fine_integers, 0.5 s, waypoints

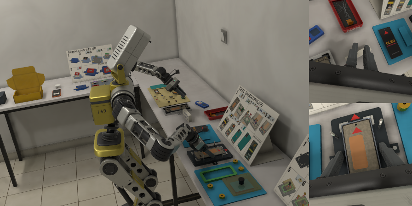R 469 -193 811, 63 8 -77, 13 -99 0, 84. L 425 277 948, 63 -33 -70, -47 -88 0, 14. Base. Camera 120 -1704 1835, 5 91 -42, 99 -10 -10
46853,-19340,81056,-29074,-1976,-10505,8361,42535,27679,94834,26580,-6623,11087,1413,0,0,0

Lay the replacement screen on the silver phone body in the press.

46782,-18330,84947,-29107,-2001,-10503,8662,42629,27633,94763,26581,-6624,11089,1413,0,3,2
